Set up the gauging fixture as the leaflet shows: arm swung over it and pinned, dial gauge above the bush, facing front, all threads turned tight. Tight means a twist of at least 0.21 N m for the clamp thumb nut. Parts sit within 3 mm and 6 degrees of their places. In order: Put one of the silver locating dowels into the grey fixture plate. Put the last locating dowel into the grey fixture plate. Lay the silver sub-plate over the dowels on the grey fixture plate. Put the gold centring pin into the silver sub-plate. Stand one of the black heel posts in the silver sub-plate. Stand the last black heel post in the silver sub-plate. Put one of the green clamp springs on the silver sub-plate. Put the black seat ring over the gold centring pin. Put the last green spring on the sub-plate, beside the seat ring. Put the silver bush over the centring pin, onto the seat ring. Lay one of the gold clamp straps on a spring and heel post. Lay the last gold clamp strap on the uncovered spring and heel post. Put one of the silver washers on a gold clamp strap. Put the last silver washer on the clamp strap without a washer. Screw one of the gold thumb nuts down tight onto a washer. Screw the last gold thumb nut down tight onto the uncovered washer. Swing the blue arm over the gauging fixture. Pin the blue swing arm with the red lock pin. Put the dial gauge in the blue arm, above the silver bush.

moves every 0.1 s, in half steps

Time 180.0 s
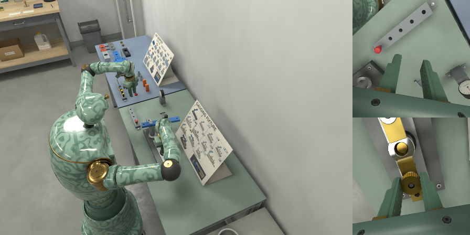C545 R479786463500600500598500521027e488723391 L421762565500600500546500589031e352723579

R499498497499606502500
R499498497500608500500
R499498497499606502500
R499498497499606502500e503526499
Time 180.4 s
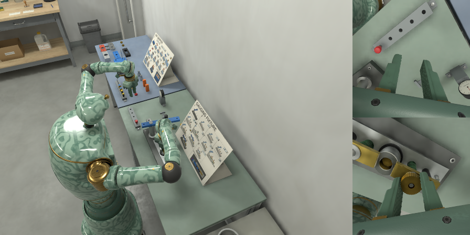C545 R479786463500600500584500446027e489727391 L421762565500600500546500589031e352723579

R499498497500606500500
R499498497500606500500
R499498497499606502500
R499498497499606502500
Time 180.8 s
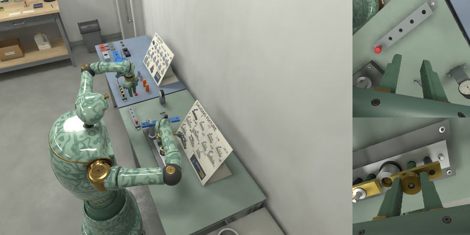C545 R479786463500600500522500402027e489732390 L421762564500600500546500589031e352723579

R499498497499606502500
R499498497500606500500
R498498499500606500500
R498498499499606502500
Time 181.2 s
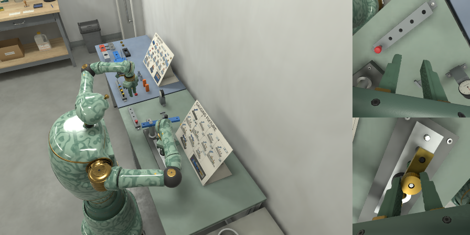C545 R479786463500600500446500416027e489737391 L421762564500600500546500589031e352723579

R500498500500606500500
R500498500500606500500
R500498500500606500500
R500498500500606500500
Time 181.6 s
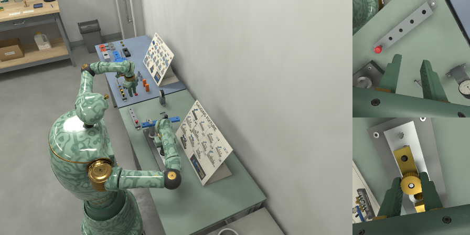C545 R479786462500600500405499469027e489743391 L421762564500600500546500589031e352723579

R500498500502596501500
R500498500502558501500
R502498501500520500500
hold
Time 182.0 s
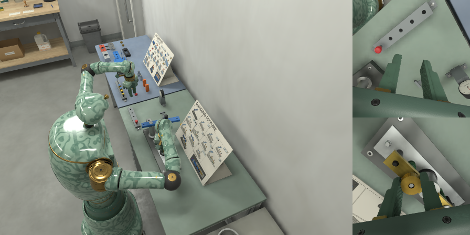C545 R479786462499600500401499514027e489747392 L421762564500600500546500589031e352723579

hold
R500500500500500500500
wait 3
R500500500500500500500
hold
hold
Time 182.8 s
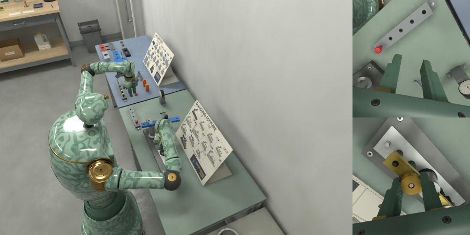C545 R479786462499600500401499516027e489747392 L421762564500600500546500589031e352723579

hold
R500500500500500500510
hold
R498500499500498500500
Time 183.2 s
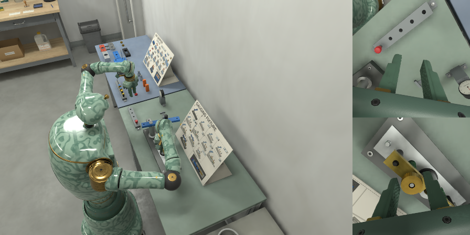C545 R479787463499600500401499516037e489747392 L421762564500600500546500589031e352723579

R498498499500466500500
R500496500500424500500
R501496498500400500500
R501498498500394500500
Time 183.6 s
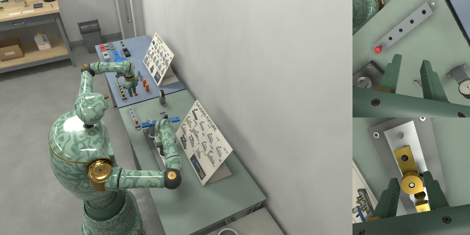C545 R479786462499600500408499461037e489743391 L421762564500600500546500589031e352723579

R498500499500394500500
R498498499500394500500
R498498499500394500500
R500498500502394501500
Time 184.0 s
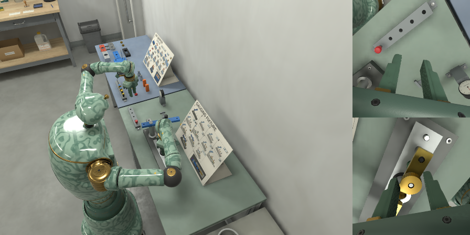C545 R479786462499600499462499407037e489736391 L421762564500600500546500589031e352723579

R500500500502394501500
R498500499500394500500
R498498499500394500500
R498498499500394500500
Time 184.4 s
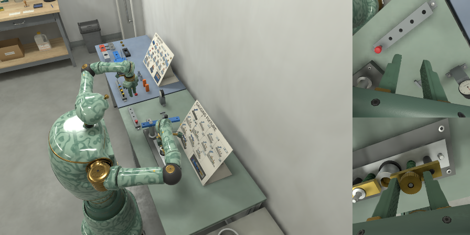C545 R479786462499600499539500408037e489731391 L421762564500600500546500589031e352723579

R500498500500394500500
R498500499500394500500
R498500499502396501500
R498498499502394501500
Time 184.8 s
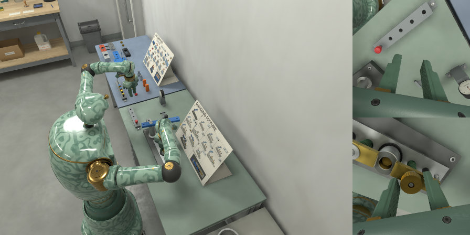C545 R479786462499600500593500463037e489726391 L421762564500600500546500589031e352723579

R500498500500394500500
R500498500500394500500
R498500499502394501500
R499500497502394501500e498492499
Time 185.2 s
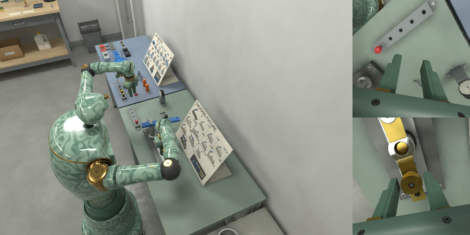C545 R479786463499600500592501539037e488722391 L421762564500600500546500589031e352723579

R499498497500394500500
R500498500500394500500
R499498502500394500500
R500500500502394501500
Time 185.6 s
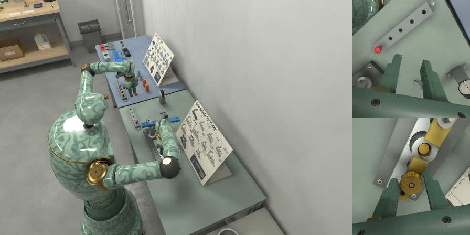C545 R479786463500600500537500593037e488720391 L421762564500600500546500589031e352723579

R499500497502394501500
R498500499500394500500
R498498499500396500500
R500498500500396500500
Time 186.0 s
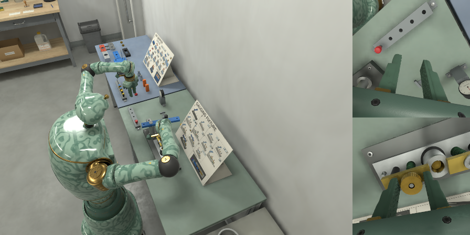C545 R479786463499600500461499592037e487717392 L421762564500600500546500589031e352723579

R500500500500426500500
R498500499500468500500
R498498499
R500498500500500500463
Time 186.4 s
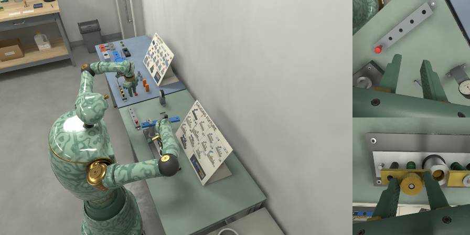C545 R479786462499600500440500580036e487716392 L421762564500600500546500589031e352723579

hold
hold
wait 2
R500500500500532500500
R500500500500574500500
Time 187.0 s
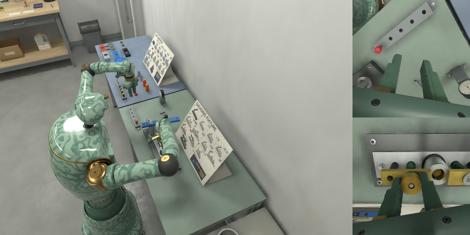C545 R479786463499600500447500585027e487716392 L421762564500600500546500589031e352723579

R500500500500598500500
R501500498500606500500
R501500498500606500500
R501500498498606499500
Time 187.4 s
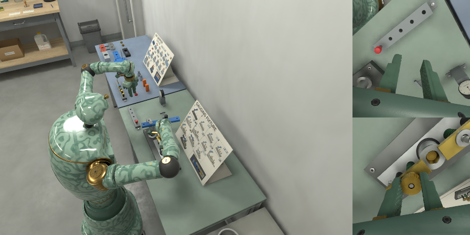C545 R479786463499600500519500598027e487719391 L421762564500600500546500589031e352723579

R501500498498606499500
R501500498500606500500
R501498498500606500500
R502498496498608499500
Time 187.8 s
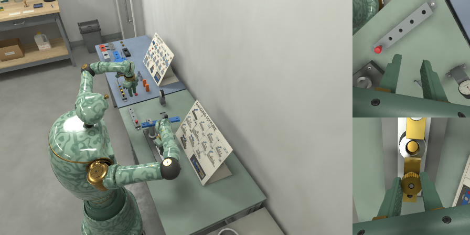C545 R479786463500600500583500556027e488722391 L421762565500600500546500589031e352723579

R500498496497606501500
R500498496499606502500
R500498496499606502500
R500498496499606502500
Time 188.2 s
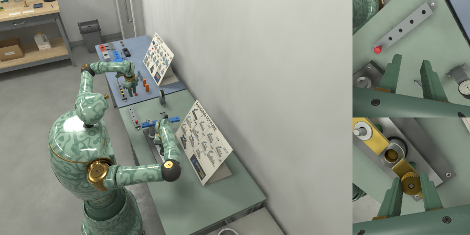C545 R479786463500600500598500481027e489725391 L421762565500600500546500589031e352723579

R499498497499606502500
R499498497499606502500
R499498497499606502500
R499498497499606502500
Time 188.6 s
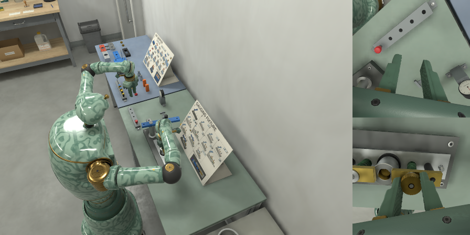C545 R480786463500600500556500417027e489729391 L421762564500600500546500589031e352723579

R499498497499608502500
R499498497499608502500e502530501
R499498497499606502500
R498498499500604500500
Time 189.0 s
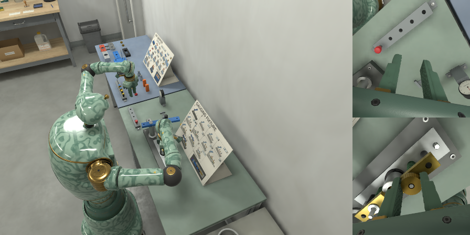C545 R480787463499600500480500402027e489735391 L421762564500600500546500589031e352723579

R498498499500606500500
R498498499500606500500
R498498499500606500500
R500498500500606500500
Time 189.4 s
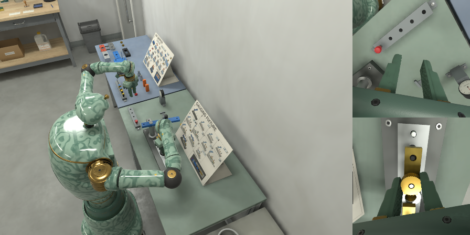C545 R479787462500600500423499437027e489740391 L421762564500600500546500589031e352723579

R500498500500606500500
R500498500500604500500
R500498500500576500500
R502498501502534501500
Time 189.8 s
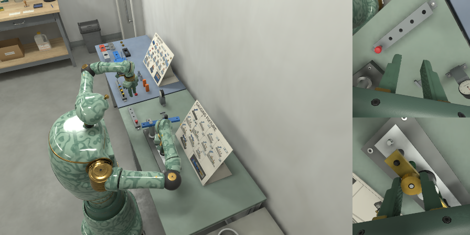C545 R479787462499600500401500511027e489746392 L421762564500600500546500589031e352723579

hold
hold
R500500500500500500500
hold
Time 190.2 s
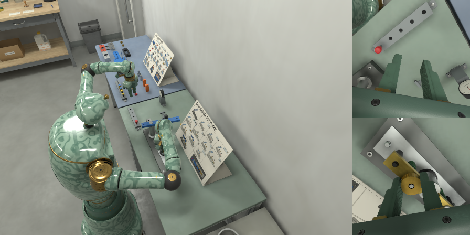C545 R479787462499600500401499515027e489746392 L421762564500600500546500589031e352723579

hold
hold
hold
R500500500500500500500
hold
hold
hold
R500500500500500500510
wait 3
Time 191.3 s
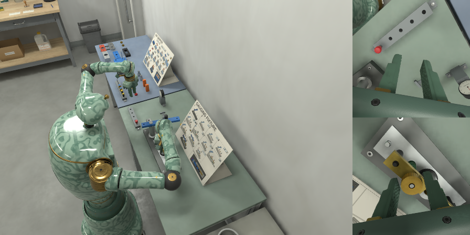C545 R479787462499600500401499515037e489746392 L421762564500600500546500589031e352723579

R498498499500482500500
R500498500500442500500
R500498500500408500500
R500498500500396500500
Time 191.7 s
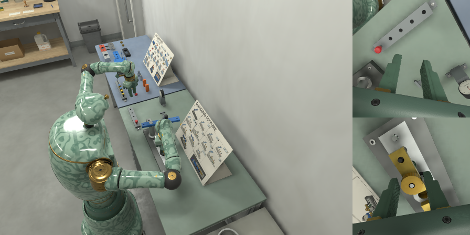C545 R479787463499600500403499478037e489743391 L421762564500600500546500589031e352723579

R498498499500394500500
R498498499500394500500
R498498499500394500500
R500498500502394501500
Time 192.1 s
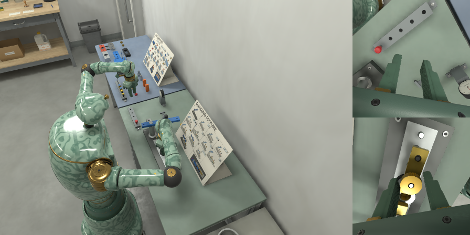C545 R479787462499600499447499415037e489737391 L421762564500600500546500589031e352723579

R500498500502394501500
R498500499500394500500
R498500499500394500500
R498498499500394500500
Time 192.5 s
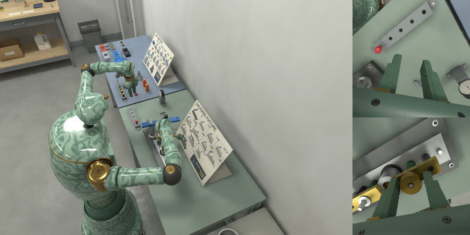C545 R479787462499600499522500403037e489731391 L421762564500600500546500589031e352723579

R500498500502394501500
R500500500502394501500
R500498500500394500500
R498498499501394498500
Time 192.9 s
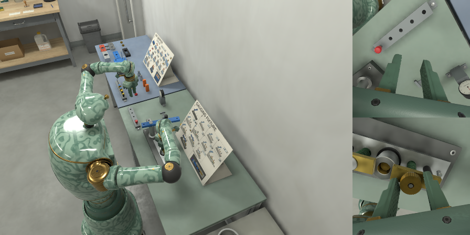C545 R480787463499600499585500447037e489727391 L421762564500600500546500589031e352723579

R498500499500394500500
R499500497500394500500
R498498499502394501500
R500498500502394501500
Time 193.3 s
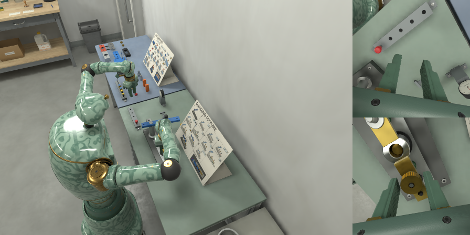C545 R479787463500600500597500522037e488723391 L421762564500600500546500589031e352723579

R500498500500394500500
R500498500500394500500
R498500499500394500500
R499500497500394500500
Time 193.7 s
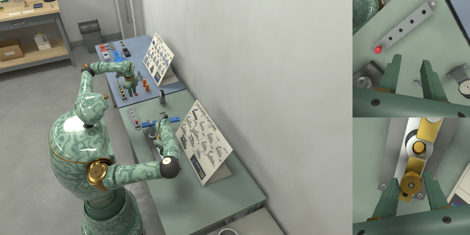C545 R479787463500600500553500585037e487719391 L421762564500600500546500589031e352723579

R498498499500394500500
R498498499500394500500
R500500500502394501500
R500500500499394502500
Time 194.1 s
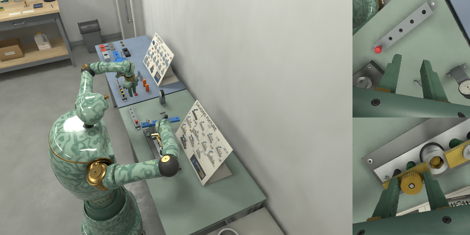C545 R479786463500600500487500599037e487716392 L421762564500600500546500589031e352723579

R498498499500412500500
R498498499500452500500
R499500497500486500500
R500500500500498500500
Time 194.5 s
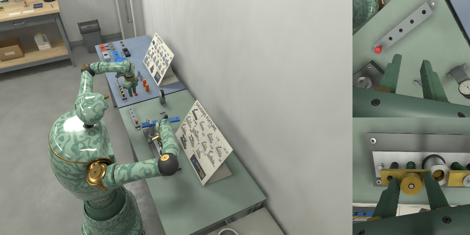C545 R479786462499600500440500580037e486715392 L421762564500600500546500589031e352723579

R500500500500500500463
hold
hold
hold
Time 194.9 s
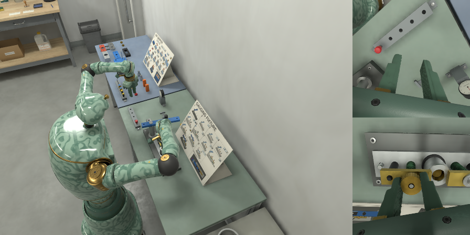C545 R479787463499600500440499580027e486715392 L421762564500600500546500589031e352723579

R498498499500516500500
R498498499500556500500
R498498499500592500500
R498498499500604500500e505522498
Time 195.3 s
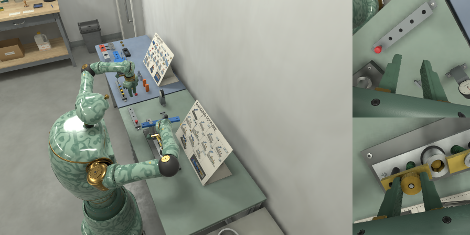C545 R479787463499600500483500599027e487716392 L421762564500600500546500589031e352723579

R499498497500606500500
R501498498500606500500
R501498498498606499500
R499498497498606499500
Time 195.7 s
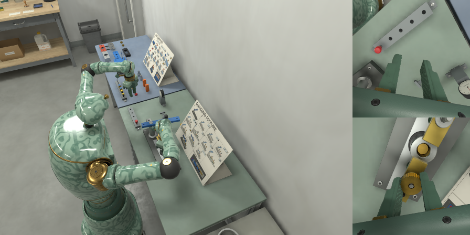C545 R479787463500600500549500587027e488720391 L421762564500600500546500589031e352723579

R499498497500606500500
R499498497499606502500
R499498497499606502500
R499498497500606500500
